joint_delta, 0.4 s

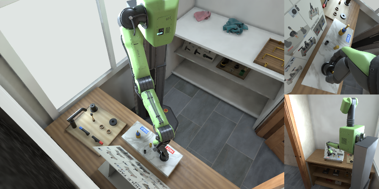R joints 35 0 52 -93 161, 579 -170 128, 48 20 -85, -81 -26 -52, 38, tips 14 17 125, 24 69 125, 6 71 125, -11 43 56. Torso joints 932. Camera 915 -378 1160, -59 18 -79, 33 94 -3

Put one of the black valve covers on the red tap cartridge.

R512495469518559485t506520496i499495499m500492498r500500500
